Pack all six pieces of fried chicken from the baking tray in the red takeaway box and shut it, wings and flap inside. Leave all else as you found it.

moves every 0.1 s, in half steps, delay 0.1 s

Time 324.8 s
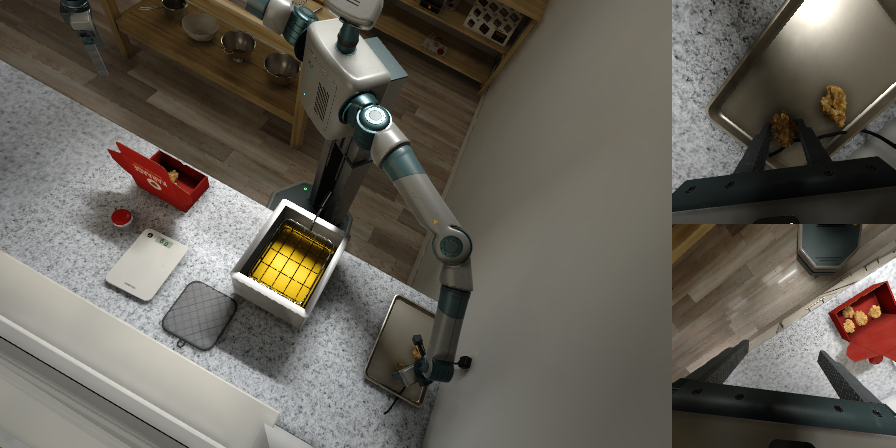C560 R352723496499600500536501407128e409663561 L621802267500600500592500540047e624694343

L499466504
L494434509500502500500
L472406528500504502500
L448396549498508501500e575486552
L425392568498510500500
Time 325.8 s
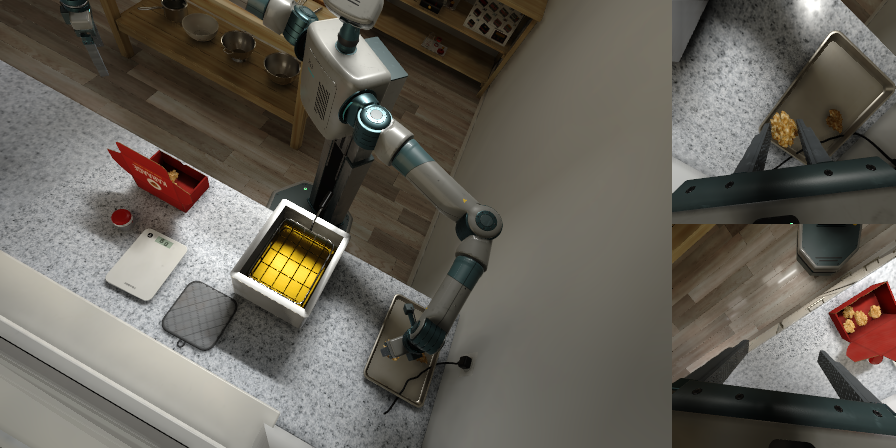C560 R352723496500600500536501407128e409663561 L598770286501600499595500531047e644688358

L394416593502514500500
L393420595504514501500
L390426598504514501500
L388430597504514501500e470502472
L386432599503516503500e456506462
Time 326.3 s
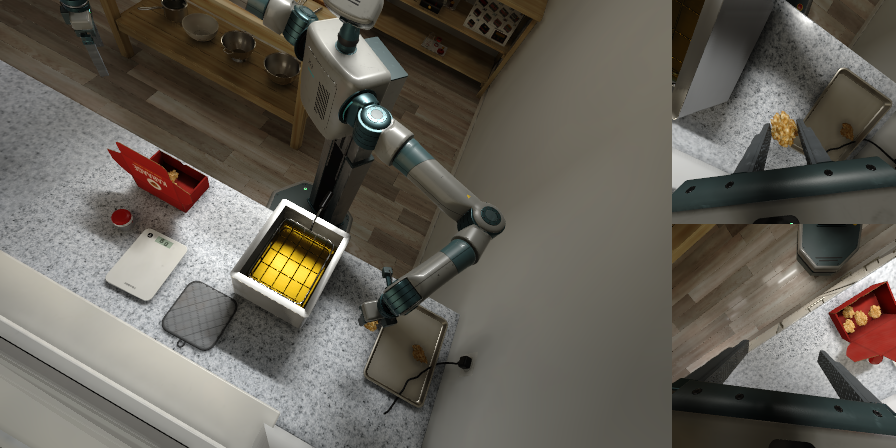C560 R352723496499600500536501407128e409663561 L575752306501600499598500521047e643687356

L384436598503516503500e447506456
L383442602504516501500e433504446
L383448602502516500500
L381456604502516500500
L378462605502516500500
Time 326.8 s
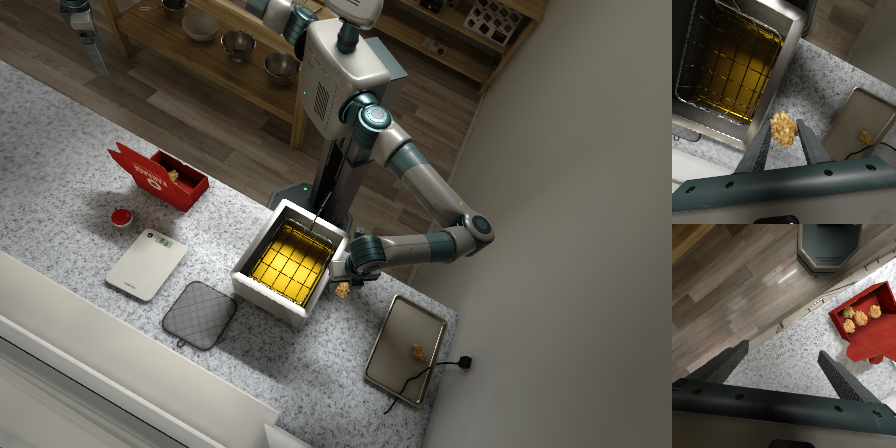C560 R352723496499600500536501407128e409663561 L550739326500600498600500509047e629688346

L376472605504516501500
L376480605504518501500
L378488605502518500500
L378494605502516500500e346494450
L378504605502516500500
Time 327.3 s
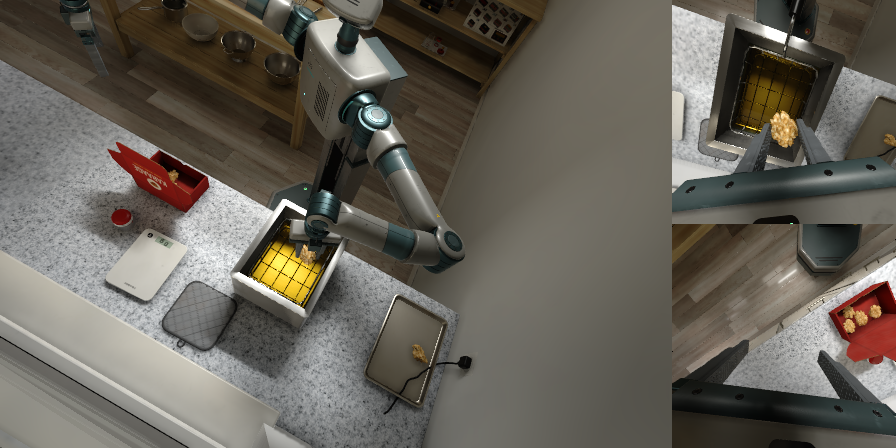C560 R352723496499600500536501407128e409663561 L522734348500600499600500497047e600688332

L379512603502516500500
L379520603502516500500
L379526601502516500500
L380532599501514502500e332508504
L382536600501514502500
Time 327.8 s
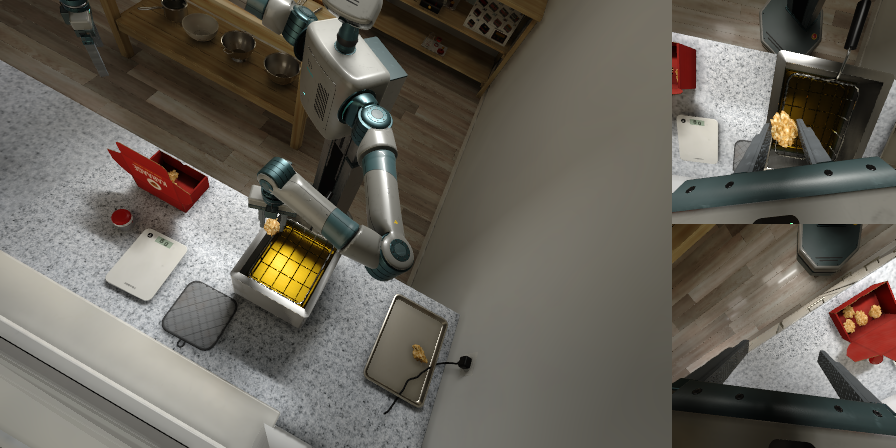C560 R352723497499600500536501407128e409663561 L495738370501600500599499485047e563688328

L384540598500514502500
L386542599500514502500
L385546596501514502500
L385550594501514502500
L387554593501514502500e361528566
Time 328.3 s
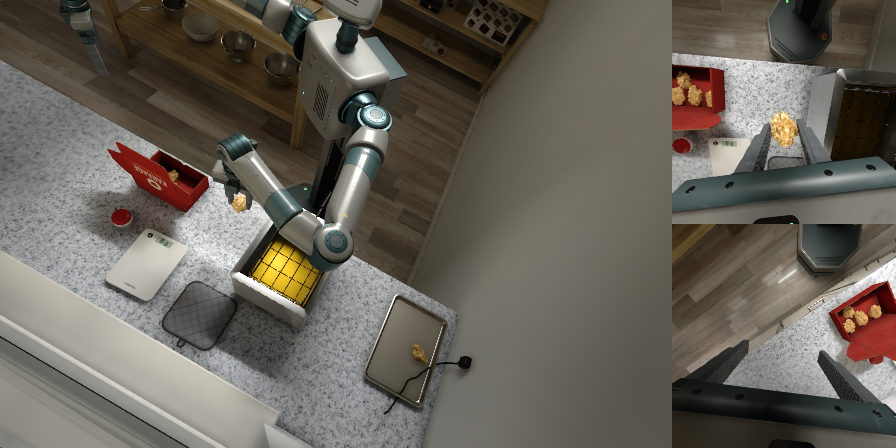C560 R352723497499600500536500407128e409663561 L469748391501600500597499474047e528693336

L387556593500514502500
L387556593500514502500
L387558593500512502500
L388560591501512502500
L388562589501512502500
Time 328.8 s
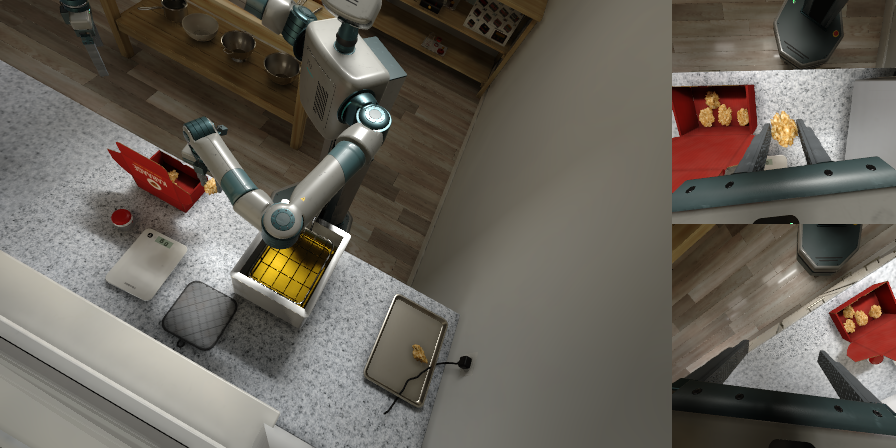C560 R352723497499600500536500407128e409663561 L443761412501600500594499465047e500700354

L389564587501512504500
L393566586499512504500
L404562577499512504500
L420554564500510502500
L447538538
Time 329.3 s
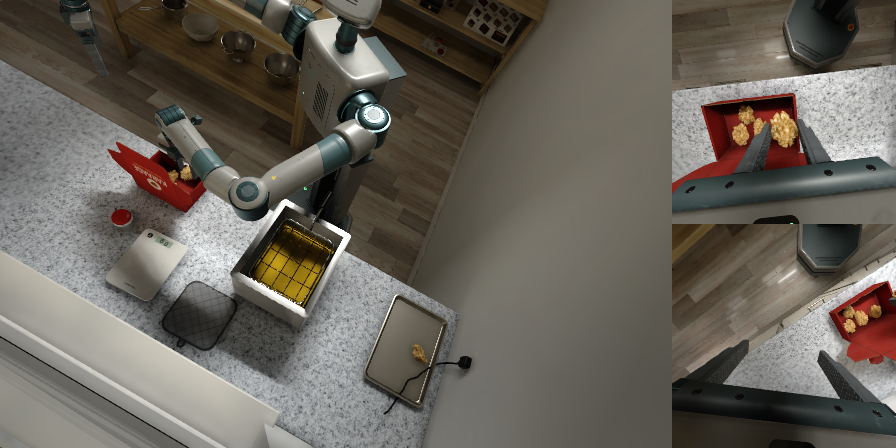C560 R352723497500600500536500407128e409663561 L420775431501600500590499456047e482707377

L473520518
hold
L501502496
hold
hold
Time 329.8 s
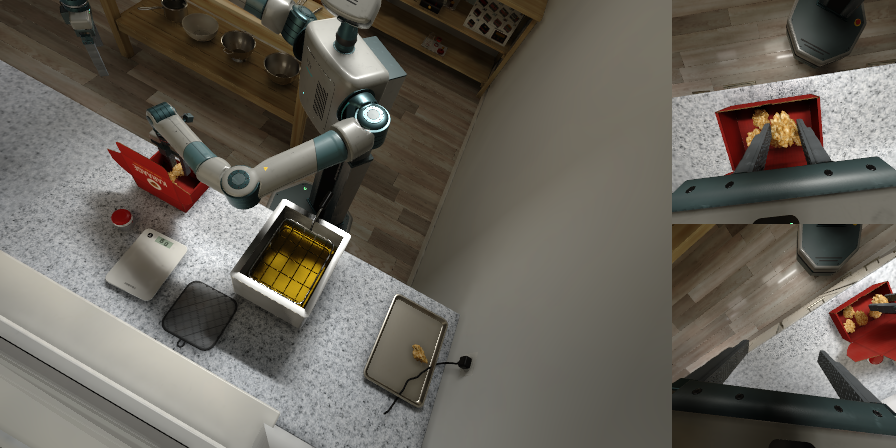C560 R352723497499600500536500407128e409663561 L414779435500600500589500455047e479709380

hold
hold
hold
L505498497
L507498496
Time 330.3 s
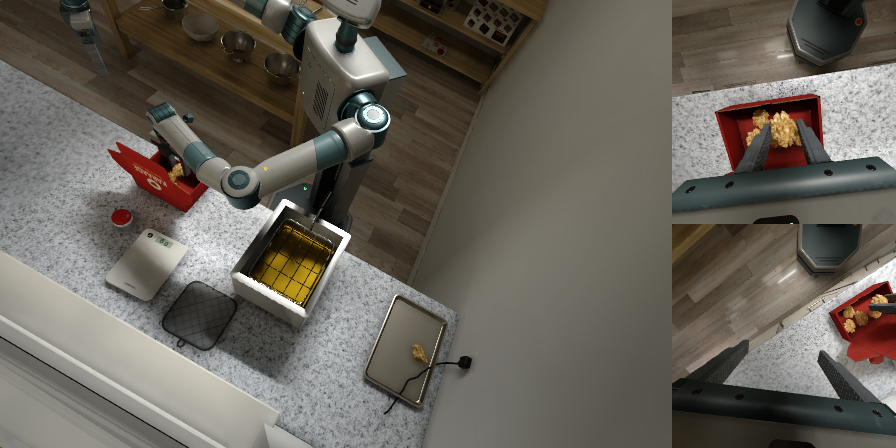C560 R352723497500600500536500407128e409663561 L414779435500600500589500455047e479709380

hold
L505498497
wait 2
L507524498
L509554498
L510582501
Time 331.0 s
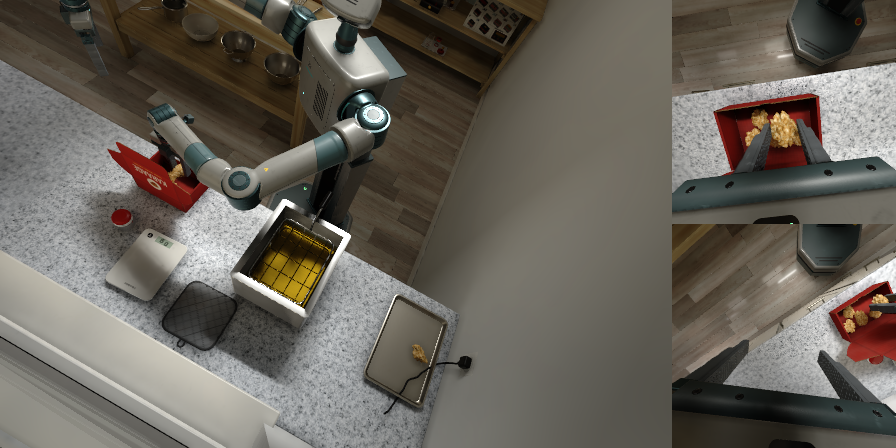C560 R352723497500600500536500407128e409663561 L415781435500600500589500455047e480711380

L506590501
L505584505
L505570503
L505546503
L504526501500502502506
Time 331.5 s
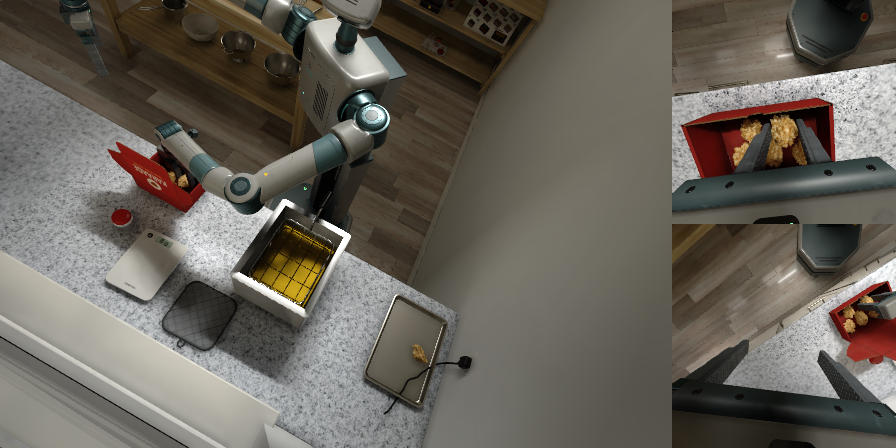C560 R352723497500600500536500407128e409663561 L416800435501600500589499455047e481720382

L504510501
hold
hold
L502498499
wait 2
L502466499
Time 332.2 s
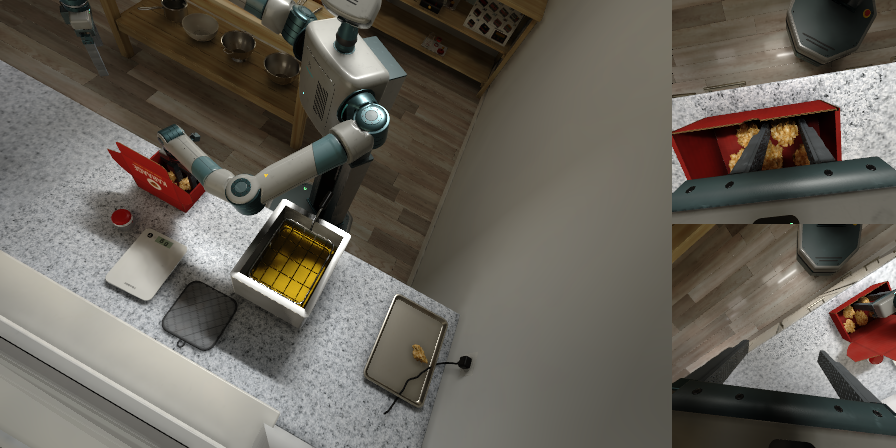C560 R352723497500600500536500407128e409663561 L416802435500600500589500454053e482721383

L501430496
L500392492
L505380487500498500500
L529382468500494500500
L559398447500488498500
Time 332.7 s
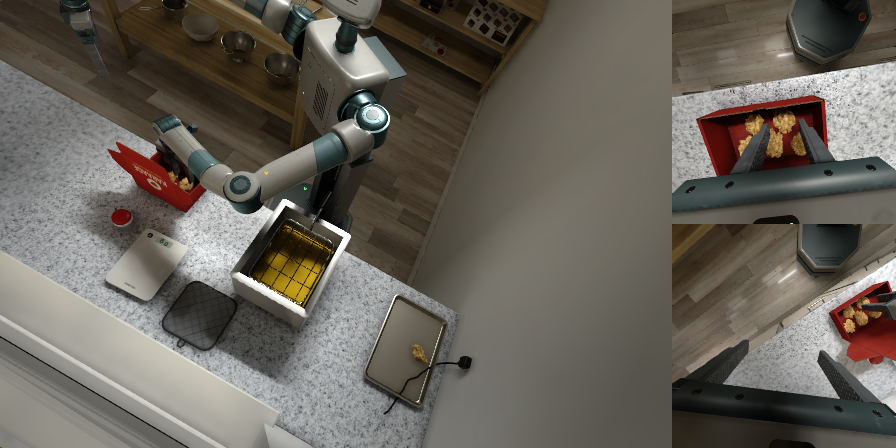C560 R352723497500600500536500407128e409663561 L416784434499600499589500455053e481710377

L585414425500484498500
L601424412502482499500
L611430405500482500500
L615436404500480500500
L617440404500480498500
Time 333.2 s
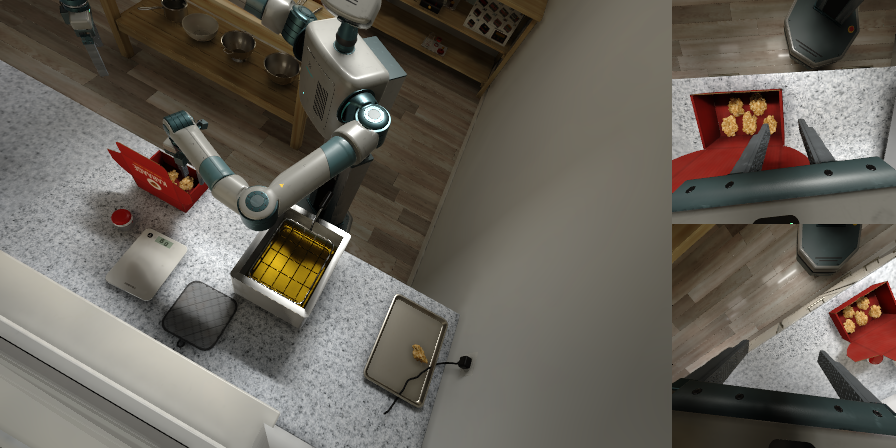C560 R352723497500600500536500407128e409663561 L435766417499600500594501466053e499701355

L617444404500480498500
L620448403501480496500
L620452403500480498500
L624456404500480498500
L626458404500480498503
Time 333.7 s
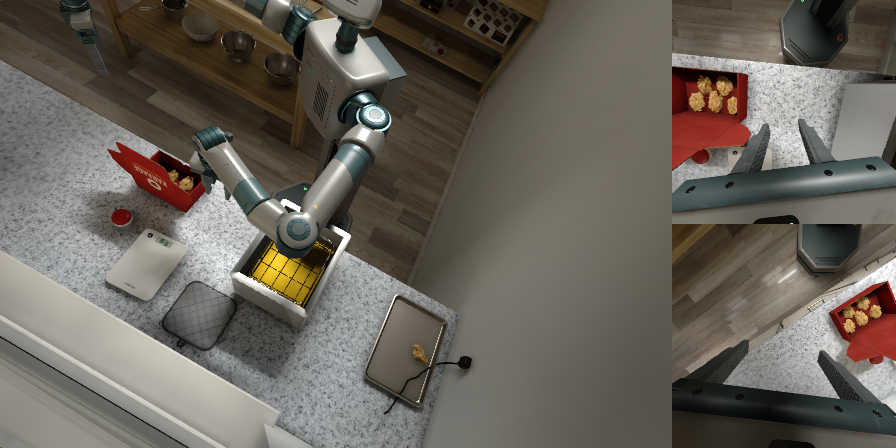C560 R352723497500600500536500407128e409663561 L460754396499600500598501481053e526695337

L628462405500480498500
L627464407500480498500
L629470407499482498500
L629472407499482498500e662480480
L630478409499482498500
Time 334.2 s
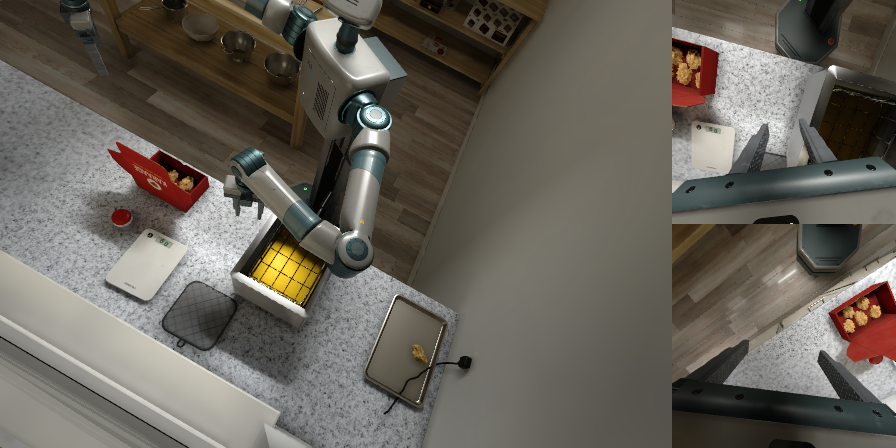C560 R352723497500600500536500407128e409663561 L487747375499600500600501495056e562691328

L632480412500482498500
L632486412500482498500
L634488412500482498500
L633494414499482498500
L635498417499482498500
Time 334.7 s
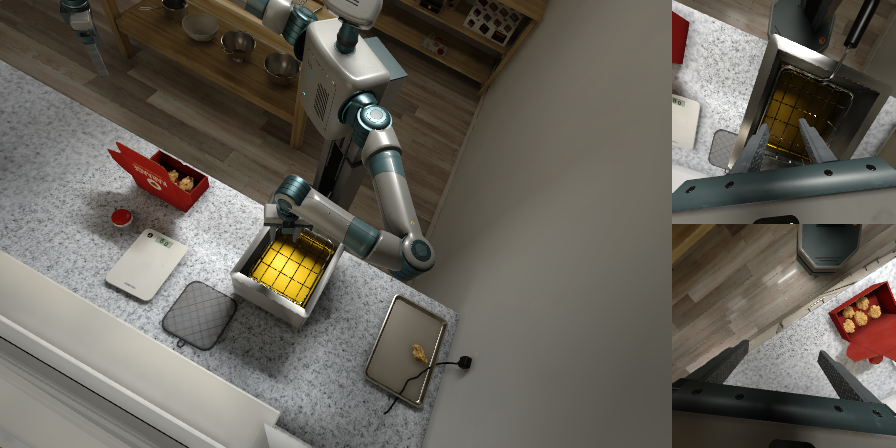C560 R352723497500600500536500407128e409663561 L516743355499600500600501509056e601689332

L635504417499482498500
L635506417500482500500
L634512419500484500500e628492572
L636516419498484500500e613496574
L634522421498484500500
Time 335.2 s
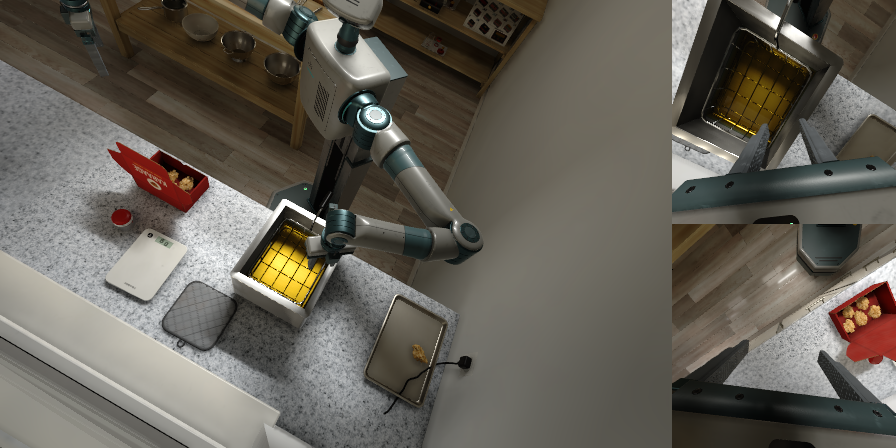C560 R352723497499600500536500407128e409664561 L545745337499600501598501522056e633688348

L633526423499484498503
L633532425499484498500
L633536425498484500500e563498561
L632542426498484500500
L632546426498484500500
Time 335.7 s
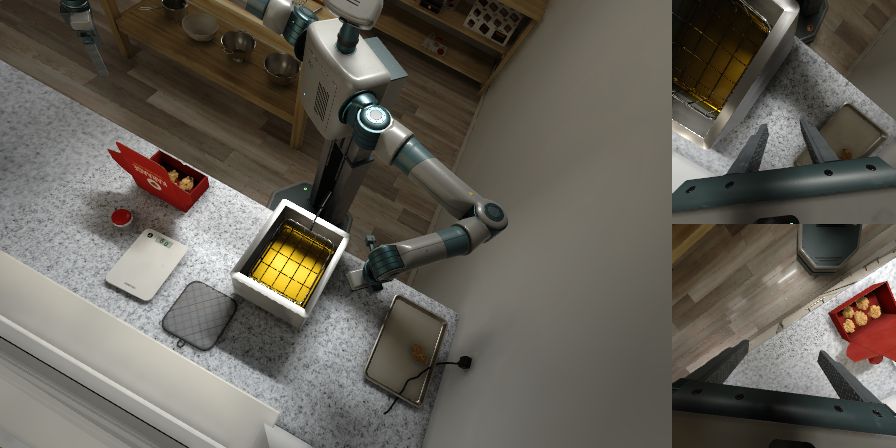C560 R352723496500600500536500407128e409663561 L575752319499600501594500534059e650686364

L630550428498486500500
L628554427498486500500e524502529
L626558429498486500500e513510516
L625562431499484498500e506512508
Re499504498 L625564431499484498500e500514500
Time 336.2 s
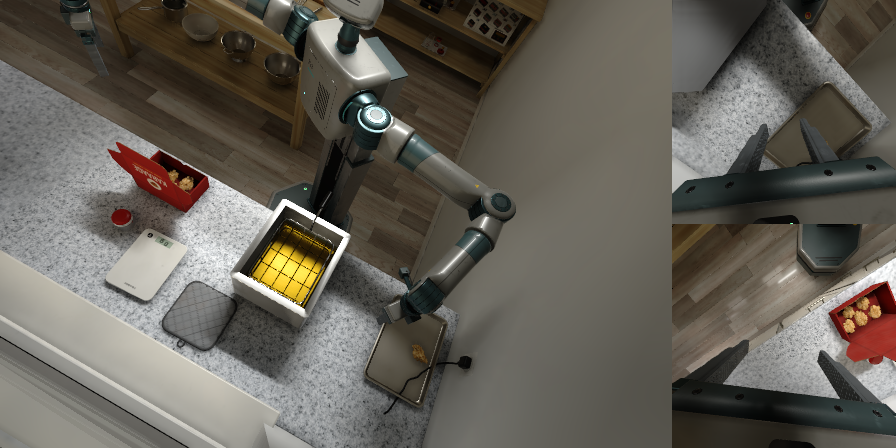C560 R352723497499600500536500407128e409664560 L603764303499600501590500544059e655687370

L623568432497486497500e494518490
L620572434496486499500
L615576437496488499500
L601572443498488500500
L582566453499490498500
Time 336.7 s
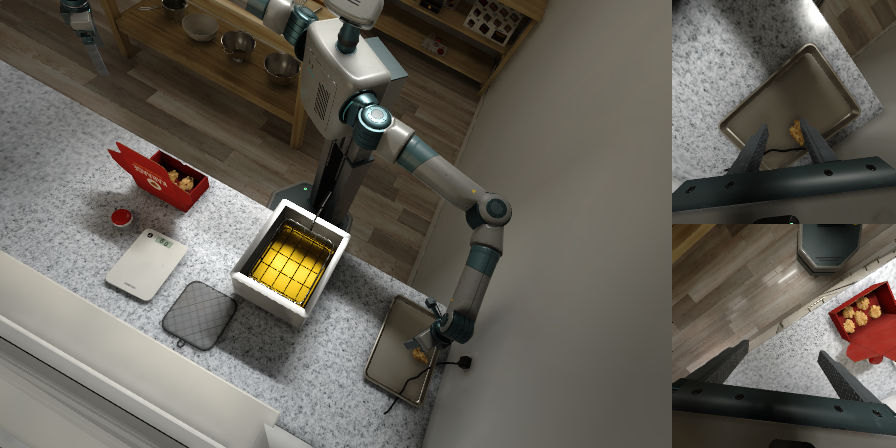C560 R353723496499600500536501407128e408664561 L630781288499600501585500553059e652691367

L551546470
L525526484
hold
hold
hold
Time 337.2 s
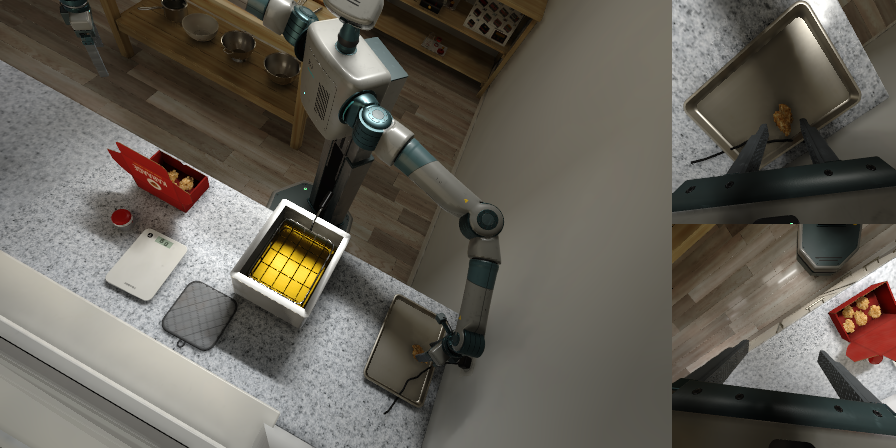C560 R352723496499600500536501407128e408664561 L639789283500600500583500556059e649693363

hold
hold
hold
hold
L499496506
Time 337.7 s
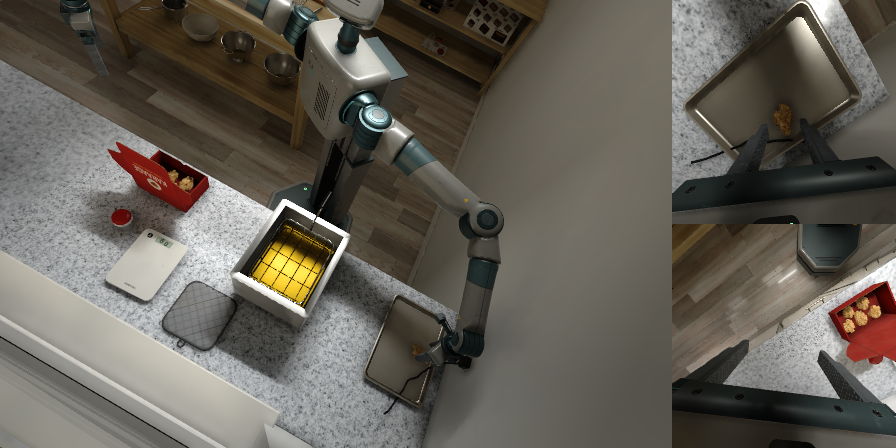C560 R352723496499600500536501407128e408664561 L639789283500600500583500556059e649693363

L496496507
Le501504502
hold
hold
hold
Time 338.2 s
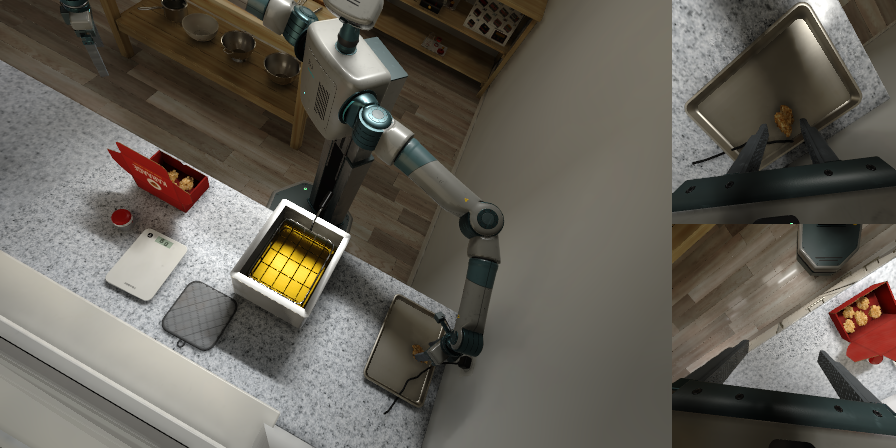C560 R352723496499600500536501407128e408664561 L639789283500600500583500556059e649694363

L501520502500500500497
L501542502
L502560500
L500562500e480524480
L501548502
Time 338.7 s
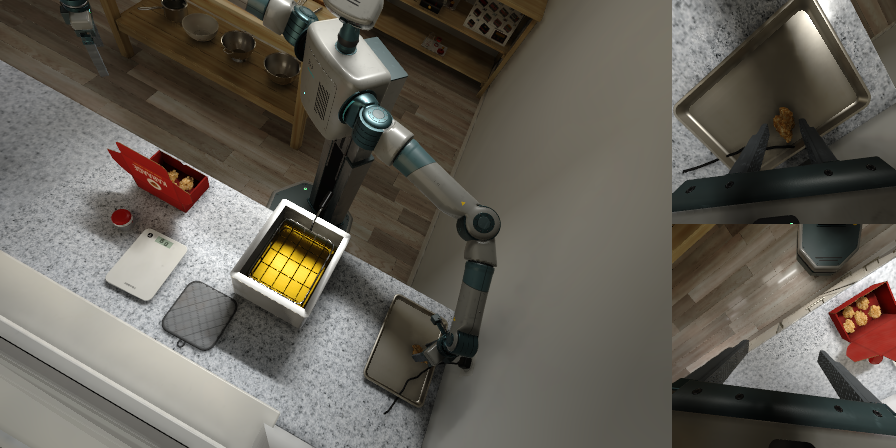C560 R352723496499600500536501407128e408664561 L639798283500600500583499556056e647696361

L500528502
hold
hold
hold
L501498502500500500497
